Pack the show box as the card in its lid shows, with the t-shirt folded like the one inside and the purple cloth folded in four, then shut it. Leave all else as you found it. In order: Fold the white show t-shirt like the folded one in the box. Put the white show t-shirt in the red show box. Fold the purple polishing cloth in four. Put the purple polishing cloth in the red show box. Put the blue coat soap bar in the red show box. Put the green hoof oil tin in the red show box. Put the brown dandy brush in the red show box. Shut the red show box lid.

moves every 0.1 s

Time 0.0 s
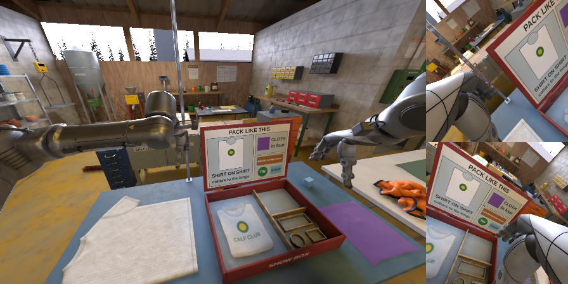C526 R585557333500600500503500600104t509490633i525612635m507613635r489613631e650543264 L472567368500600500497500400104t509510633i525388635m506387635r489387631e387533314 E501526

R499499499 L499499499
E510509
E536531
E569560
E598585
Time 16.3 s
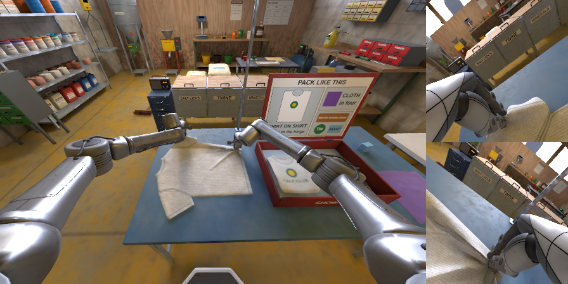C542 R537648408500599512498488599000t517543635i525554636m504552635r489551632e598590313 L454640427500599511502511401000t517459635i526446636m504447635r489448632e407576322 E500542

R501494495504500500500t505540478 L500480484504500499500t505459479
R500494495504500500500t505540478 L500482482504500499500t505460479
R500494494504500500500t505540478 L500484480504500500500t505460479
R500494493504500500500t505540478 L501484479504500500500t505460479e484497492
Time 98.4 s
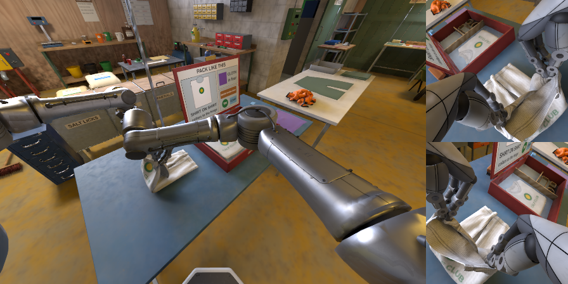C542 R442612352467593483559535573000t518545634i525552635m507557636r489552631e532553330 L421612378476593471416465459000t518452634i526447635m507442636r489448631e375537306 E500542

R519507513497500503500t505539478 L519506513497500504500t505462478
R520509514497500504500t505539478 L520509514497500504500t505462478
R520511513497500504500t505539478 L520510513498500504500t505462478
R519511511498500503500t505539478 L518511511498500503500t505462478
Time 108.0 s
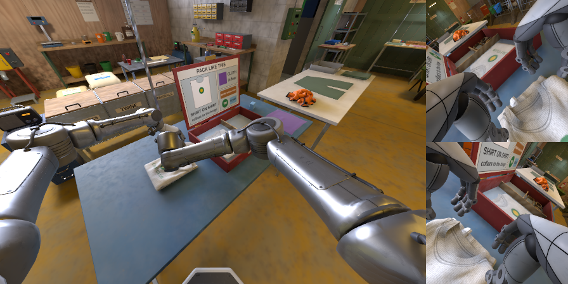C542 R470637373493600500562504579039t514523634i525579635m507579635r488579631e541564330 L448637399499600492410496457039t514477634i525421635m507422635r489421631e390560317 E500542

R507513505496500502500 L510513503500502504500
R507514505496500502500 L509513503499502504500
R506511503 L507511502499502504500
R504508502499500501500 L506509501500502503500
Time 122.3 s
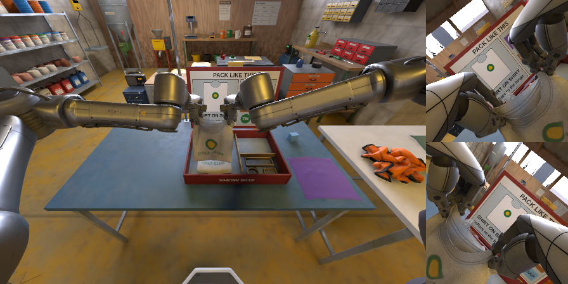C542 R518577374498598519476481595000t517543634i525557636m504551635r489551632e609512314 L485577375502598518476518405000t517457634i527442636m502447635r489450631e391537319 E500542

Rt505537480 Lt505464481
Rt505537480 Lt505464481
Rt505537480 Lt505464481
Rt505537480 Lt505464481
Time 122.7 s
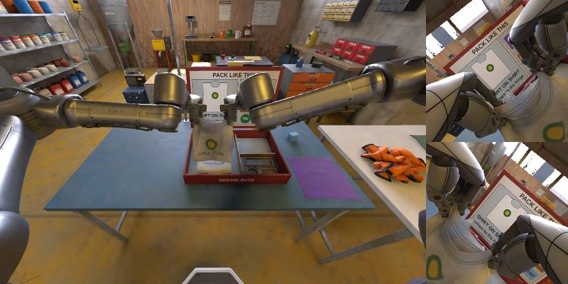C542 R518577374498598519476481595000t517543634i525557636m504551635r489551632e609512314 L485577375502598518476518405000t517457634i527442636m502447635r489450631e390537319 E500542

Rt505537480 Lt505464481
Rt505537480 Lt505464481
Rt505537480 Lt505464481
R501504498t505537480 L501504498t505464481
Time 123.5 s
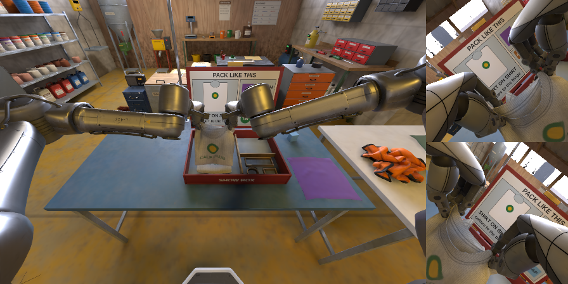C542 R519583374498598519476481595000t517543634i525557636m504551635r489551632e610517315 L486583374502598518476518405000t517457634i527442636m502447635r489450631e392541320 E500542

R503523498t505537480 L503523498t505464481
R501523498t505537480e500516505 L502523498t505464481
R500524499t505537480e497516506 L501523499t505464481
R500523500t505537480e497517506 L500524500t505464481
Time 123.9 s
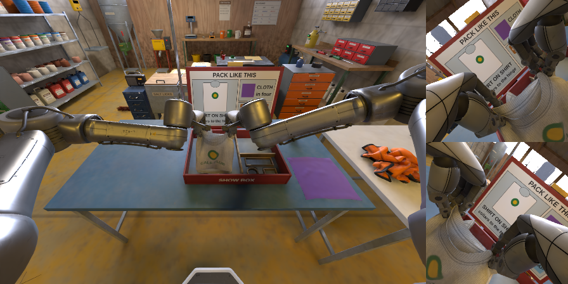C542 R520593374498598519476481595000t517543634i525557636m504551635r489551632e610523317 L487593374502598518476518405000t517457634i527442636m502447635r489450631e392548321 E500542

R501523502t505537480e496519506 L499523502t505464481
R500521505t505537480e498515505 L500521505t505464481
R500519508499500500500t505537480e496513505 L500519508499500500500t505464481
R500516513t505537480 L499516513t505464481
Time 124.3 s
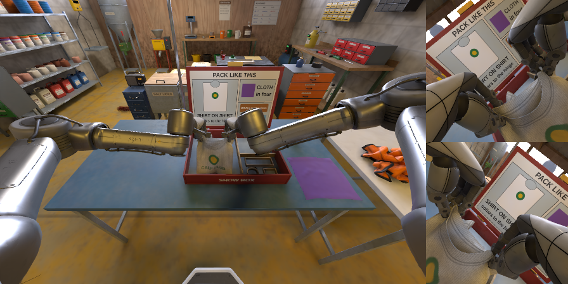C542 R520603377498598518476482596000t517543634i525557636m504551635r489551632e609529319 L487604377502598517476517405000t517457634i527442636m502447635r489450631e393554321 E500542

R500514517498500500500t505537480 L500513517499500500500t505464481e506504503
R499513519t505537480 L500513520498500500500t505464481
R500513520499500500500t505537480 L500513520t505464481
R501514519498500500500t505537480 L500515519498500499500t505464481
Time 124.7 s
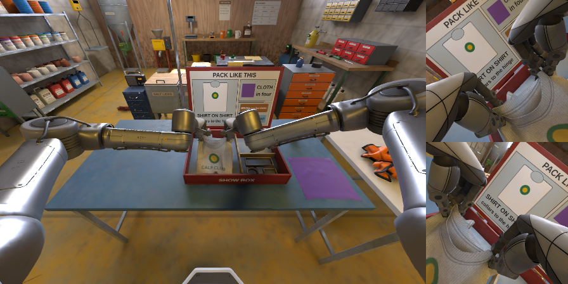C542 R520609384498599515476485596000t517543634i525557636m504551635r489551632e606534321 L487609385502599515475515404000t517457634i527442636m502447635r489450631e396556322 E500542

R500514518t505537480 L500515518t505464481
R500514517499500501500t505537480 L499514517499500500500t505464481
R500515517499500500500t505537480 L499514516499500500500t505464481
R500515517498500500500t505537480e487510507 L500515517498500500500t505464481
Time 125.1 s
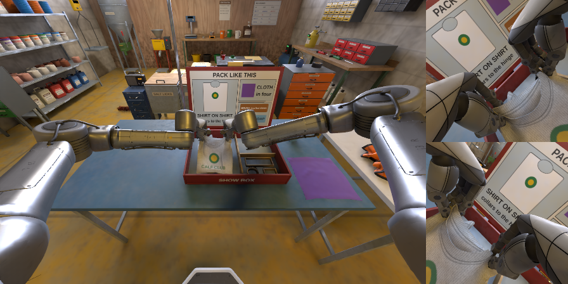C542 R520616392498599512476487596000t517543634i525557636m504551635r489551632e603538323 L487616392502599513475513404000t517457634i527442636m502447635r489450631e399560323 E500542

R500515517t505537480e486509507 L500515517t505464480
R500512514499500500500t505537480 L500512514499500500500t505464480
R500509510t505537480 L500509510t505464481
R500503504t505537480 L500503505t505464481
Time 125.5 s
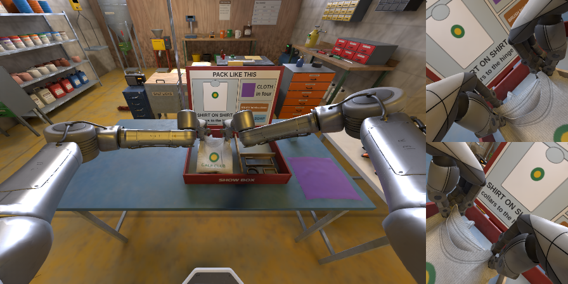C542 R520621398498599510476490597000t517543634i525557636m504551635r489551632e599540325 L487621399502599510475510404000t517457634i527442636m502447635r489450631e402562324 E500542

R500500500t505537480 Lt505464481
Rt505537480 Lt505464480
R500499499t505537480 Lt505464480
Rt505537480 Lt505464481
Rt505537480 Lt505464481
Rt505537480 L499500499t505464481
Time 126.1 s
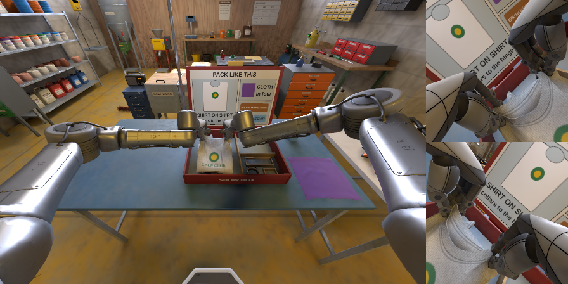C542 R520621399498599510476489597000t517543634i525557636m504551635r489551632e599541325 L487621399502599510475511404000t517457634i527442636m502447635r489450631e403562324 E500542

R499499499t505537480 Lt505464480
Rt505537480 Lt505464480
Rt505537480 Lt505464481
Rt505537480 Lt505464481
Rt505537480 Lt505464481
Rt505537480 Lt505464480
Rt505537480 Lt505464480
Rt505537480 Lt505464481
Rt505537480 Lt505464481
Rt505537480 Lt505464481
Rt505537480 Lt505464480
Rt505537480 Lt505464480
Rt505537480 Lt505464481
Rt505537480 Lt505464481
Rt505537480 Lt505464481
Rt505537480 Lt505464480
Rt505537480 Lt505464480
Rt505537480 Lt505464481
Rt505537480 Lt505464481
Rt505537480 Lt505464481
Rt505537480 Lt505464480
Rt505537480 Lt505464480
Rt505537480 Lt505464481
Rt505537480 Lt505464481
Rt505537480 Lt505464481
Rt505537480 Lt505464480
Rt505537480 Lt505464480
Rt505537480 Lt505464481
Rt505537480 Lt505464481
Rt505537480 Lt505464481
Rt505537480 Lt505464480
Rt505537480 Lt505464480
Rt505537480 Lt505464481
Rt505537480 Lt505464481
R500500499t505537480 L500500500t505464481
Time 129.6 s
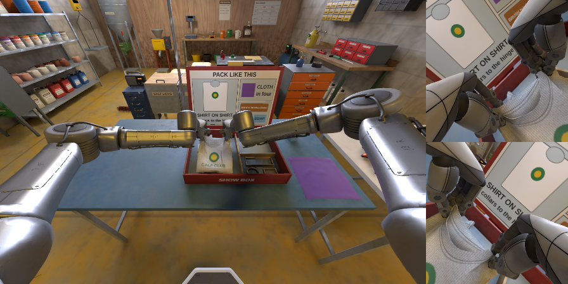C542 R520621399498599511476489597000t517543634i525557636m504551635r489551632e599541326 L487622399502599510475511404000t517457634i527442636m502447635r489450631e403562324 E500542

R500504503499500500500t505537480 L500503504499499500500t505464480e507498503
R500509508498500500500t505537480 L500508508498499500500t505464480
R500514512497500500500t505537480 L500513512497500500500t505464481
R500518514497500500500t505537480 L499518514497500500500t505464481
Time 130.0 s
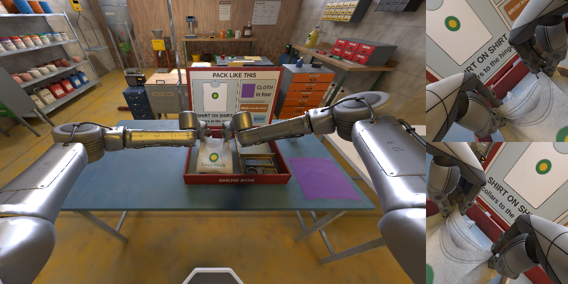C542 R520626402498600508476492597000t517543634i525557636m504551635r489551632e596543327 L487626402502600508476508403000t517457634i527442636m502447635r489450631e405563325 E500542

R500518514497500500500t505537480 L500519515497500500500t505464481
R500519513497500500500t505537480 L500519513497500500500t505464480
R500519512497500500500t505537480 L500519511497500500500t505464480
R500520511497500500500t505537480e481513506 L499520511497500500500t505464480
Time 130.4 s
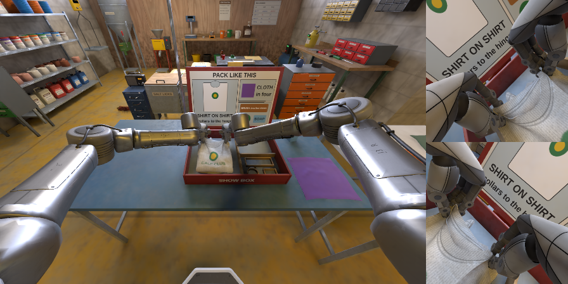C542 R520634408498600502476497597000t517543634i525557636m504551635r489551632e590548329 L487634408502600502475503403000t517457634i527442636m502447635r489450631e411567326 E500542

R500521509497500500500t505537480e480512506 L500521510497500500500t505464481
R500521508497500500500t505537480 L500521509497500500500t505464481
R500518506497500500500t505537480 L500517506497500500500t505464480
R499513503498500500500t505537480 L500513503498500500500t505464480
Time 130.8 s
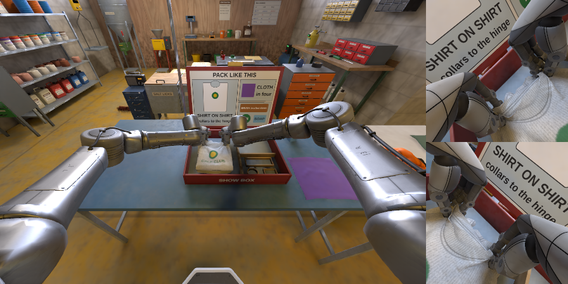C542 R520644412498600497476503597000t517543634i525557636m504551635r489551632e583552331 L487643412502600497475497403000t517457634i527442636m502447635r489450631e417570328 E500542

R500506501t505537480 L499507500t505464480
Rt505537480 Lt505464481
Rt505537480 Lt505464481
Rt505537480 Lt505464481
Rt505537480 Lt505464481
Rt505537480 Lt505464481
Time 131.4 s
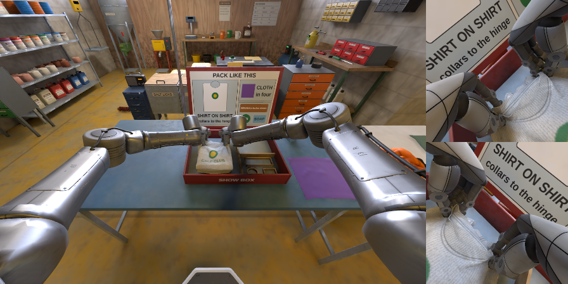C542 R520644413498600496476503597000t517543634i525557636m504551635r489551632e582553332 L487644413502600497475498403000t517457634i527442636m502447635r489450631e419571329 E500542

Rt505537480 Lt505464481
Rt505537480 Lt505464481
Rt505537480 Lt505464481
Rt505537480 Lt504465481
R500502500t504532484i495479490m501492495r500503500 L500503500t503470485i494520491m503509495r500496501
R500499501t500511494i499496497m501507499r500508500 L500500501t500490495i497503497m503497498r500490501
R500498502t498488500i500514500m502519501r500519500 L500499501t497512500i499487499m502484500r500480501
R500497502500500500500t497481501i499518500m502524502r500519500 L499499501t497519501i501483500m502478501r500482500
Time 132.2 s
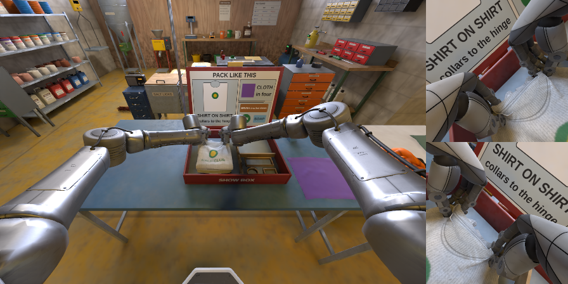C542 R520644413498600496476503597000t518543632i526561636m505559635r488560632e582552331 L487643413502600496475497403002t517458633i525438636m505441635r488439632e419570328 E500542

R500497501t496478502i498519499m501519501 L499498501t496521501i500483499m502480500
R501497500t497482500i499509499m500509499r500509500 L500497500500500500500t497517501i500491500m501490500r500491499
R501498500t498488499m500502499 L500497500t498511500i500498499m500498499
R500498501i500499500 L500498501t499507500i500501500m500501500e507497503
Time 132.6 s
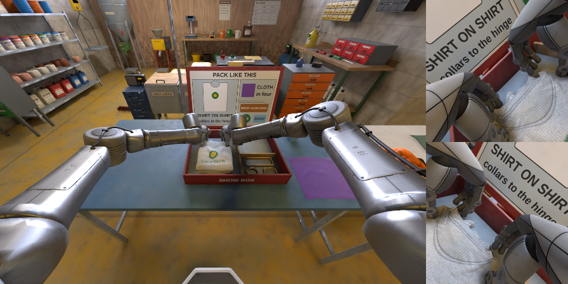C542 R520643414498600496476503597040t514521634i525578635m506577635r488575632e582552331 L487643414502600496475497403040t514478634i525422636m507422635r488425632e419570328 E500542

R500498501t500502500 L500498502t500503500r500499500
R500498501t501506501 Lt501496500i500501500
R500498501t501507501 L500498501t501493500
L500498501
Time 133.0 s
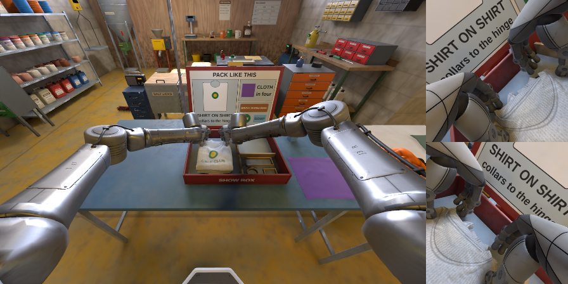C542 R520643415498600496476503597038t514523634i525577635m507577635r488577632e581552331 L487643415502600496475497403040t514479634i525423635m507423635r488423631e420568329 E500542

R500499500 L500498501
R500499501 L500498501
R500498501 L500498502
R500498501 L500498502
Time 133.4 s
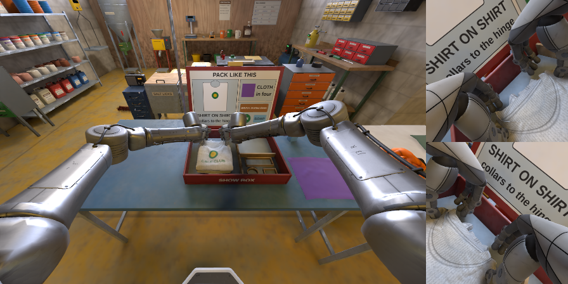C542 R520642416498600496476503597036t514525634i525577635m507577635r488577632e580552331 L487642416502600496475497403037t514476634i525423635m507423635r488423631e421568329 E500542

hold
R500499500
hold
hold
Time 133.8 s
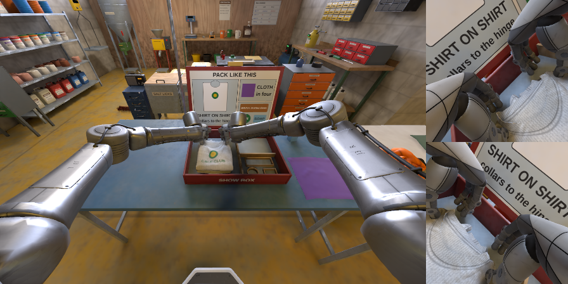C542 R520642416498600496476503597036t514525634i525577635m507577635r488577632e579552331 L487642417502600496475497403037t514476634i525423635m507423635r488423631e422568329 E500542

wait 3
R500499497
hold
hold
R501497498 L500497499
R500489498501500500500 L499489498501500500500
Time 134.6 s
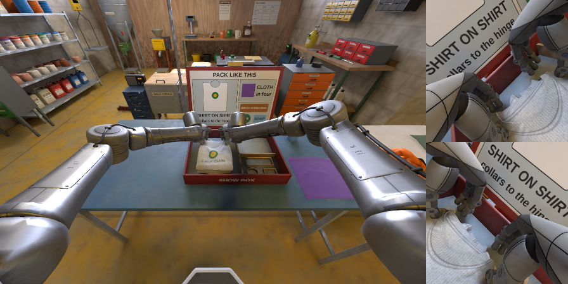C542 R520642416498600496476503597035t514525634i525577635m507577635r488577632e580551331 L487642417502600496475497403037t514476634i525423635m507423635r488423631e422568329 E500542

R500480497503500500500e504490500 L499480497503500500500
R500472495504501500500e508485499 L499472495504499500500
R503468494503502500500e509481499 L499468493503498500500
R507468490501502500500 L494467490502497501500
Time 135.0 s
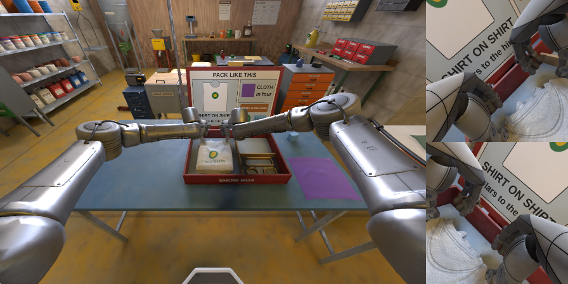C542 R520632415498600501478499597035t514525634i525577635m507577635r488577632e584545331 L487632415502600501477501403036t514476634i525423635m507423635r488423631e416564329 E500542

R512468486500503499500 L489469486500497501500
R517470481500504499500 L482471481499497501500
R521472478499504499500 L478472478499496501500e474480493
R524476476499504499500 L476475477499496501500
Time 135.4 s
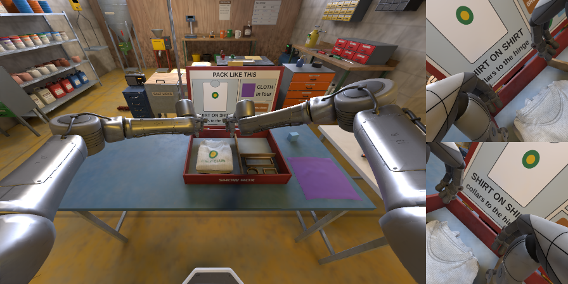C542 R527619408499600501482499598035t514525634i525577635m507577635r488577632e595535327 L480620409501600502482502402036t514476634i525423635m507423635r488423631e406556326 E500542

R525478476499504499500e524479487 L476478476499496501500
R525482476499505499500e522481487 L475482476498495500500
R525484477499506500500 L475484477499494500500
R526487477499507500500 L473487478499492500500
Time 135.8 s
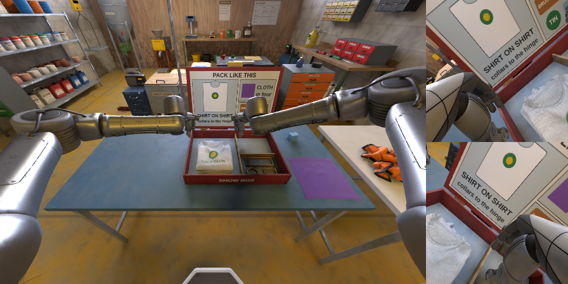C542 R536613400500600501488499599035t514525634i525577635m507577635r488577632e605528321 L471613401500600501488501401036t514476634i525423635m507423635r488423631e394551321 E500542

R527489478499508500500 L473489478499492501500
R523492481499507500500 L477492481499493501500
R518495486499506499500 L483495486499495500500
R509498492 L491498492
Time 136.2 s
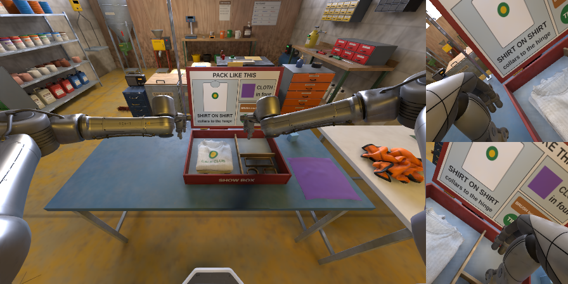C542 R546608392500600501500499600035t514525634i525577635m507577635r488577632e614525315 L461608393500600501499501400036t514476634i525423635m507423635r488423631e386548316 E500542

hold
R500500499
hold
hold
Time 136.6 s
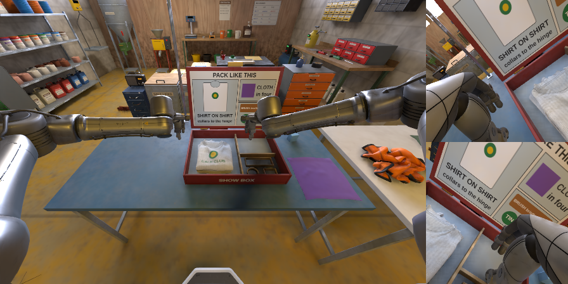C542 R547609391500600500501500600035t514525634i525577635m507577635r488577632e614525314 L460609392500600500499500400036t514476634i525423635m507423635r488423631e385548316 E500542

B500496500
B500489500
L501499499 B499481500
R503500499500500501500 B499474500
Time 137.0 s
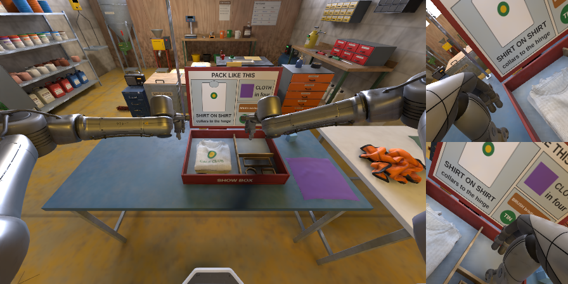C542 R548608391501600500500500600035t514525634i525577635m507577635r488577632e616525314 L460609392500600500499500400036t514476634i525423635m507423635r488423631e386548316 E500542

B499466500
R502499499 B499459500
B499452500
B499447500
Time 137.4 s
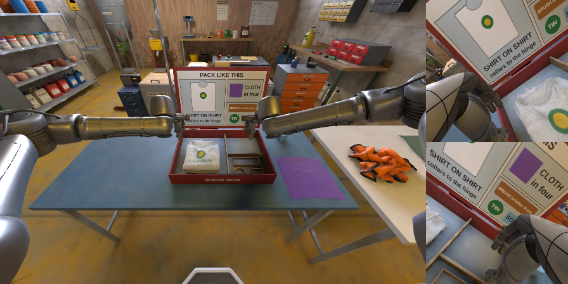C542 R548608391500600500500500600035t514525634i525577635m507577635r488577632e615525314 L460608392500600500499500400036t514476634i525423635m507423635r488423631e386548316 E500542

B499442500
B498437500
B498433500
B498430500
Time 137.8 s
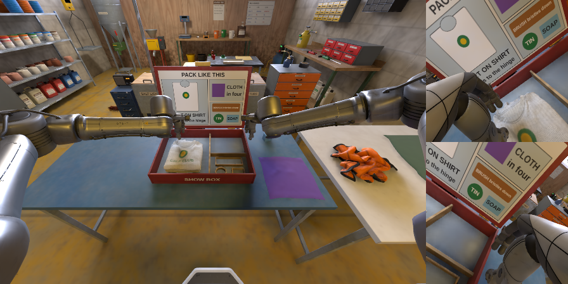C542 R547608391500600500500500600035t514525634i525577635m507577635r488577632e615525314 L460609392500600500499500400036t514476634i525423635m507423635r488423631e385548316 E500542

B498427500
B498425500
B498425500
B498426499
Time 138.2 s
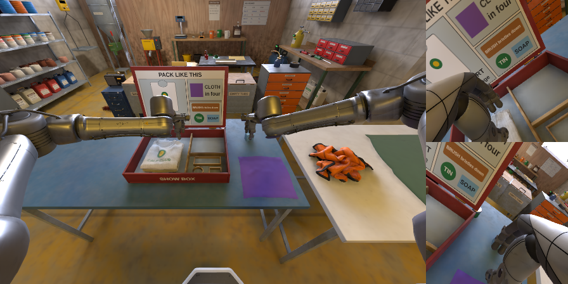C542 R547609391500600500500500600035t514525634i525577635m507577635r488577632e614525314 L460608392500600500499500400036t514476634i525423635m507423635r488423631e385548316 E500542

B498427500
B498429500
B498432500
B499435500
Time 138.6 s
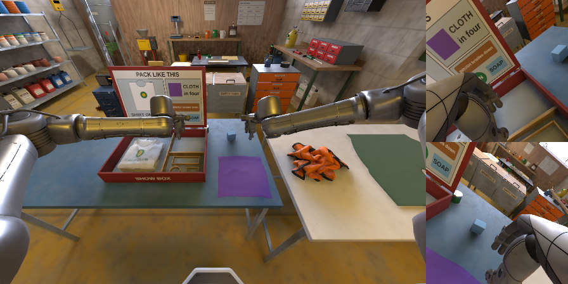C542 R547609391500600500500500600035t514525634i525577635m507577635r488577632e614525314 L460608392500600500499500400036t514476634i525423635m507423635r488423631e385548316 E500542

B499440500
B499445500
B498451500
B499457500
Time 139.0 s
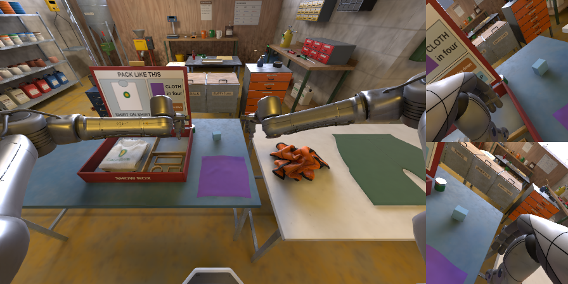C542 R547609391500600500500500600035t514525634i525577635m507577635r488577632e614525314 L460608392500600500499500400036t514476634i525423635m507423635r488423631e384548316 E500542

B499464500
B499472500
B499479500
B500487500
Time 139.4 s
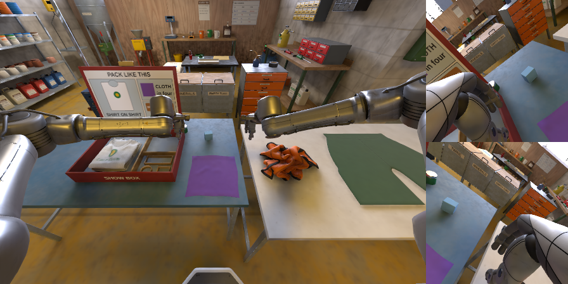C542 R547609391500600500500500600035t514525634i525577635m507577635r488577632e614525314 L459608392500600500499500400036t514476634i525423635m507423635r488423631e384548316 E500542

hold
hold
hold
hold
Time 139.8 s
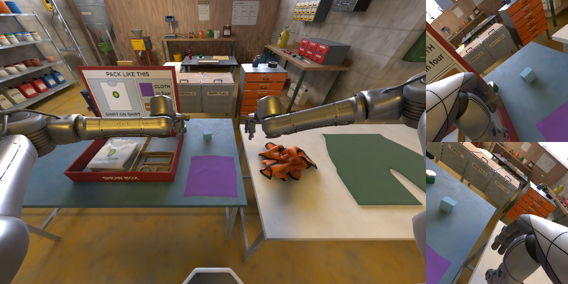C542 R547608391500600500500500600035t514525634i525577635m507577635r488577632e615525314 L460609392500600500499500400036t514476634i525423635m507423635r488423631e385548316 E500542

hold
hold
R494501490t501503500i500497500m500497500r500496500 L505501490t500498500i500503500m500504500r500504500
R486504480t501505500i500496500m500495500r500494500 L509504480t501496500i500505500m500505500r500505500
